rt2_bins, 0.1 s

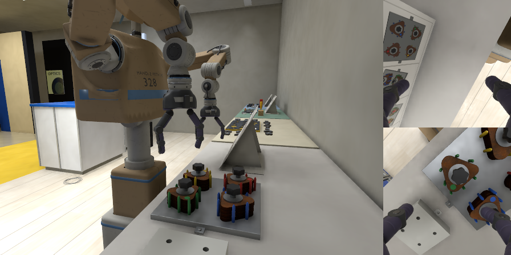R 294 -280 207, 0 0 -100, 69 72 0, 90, tips 0 -53 146, 0 53 146. L 277 184 136, 0 0 -100, -92 -40 0, 102, tips 0 60 146, 0 -59 147. Base. Camera 484 -810 352, -28 94 -17, 96 29 0

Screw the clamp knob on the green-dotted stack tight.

1 128 128 128 128 128 128 74 128 128 128 128 128 128 128 128 128 128 128 128 49 128 128 128 128 128 128 128 128 128
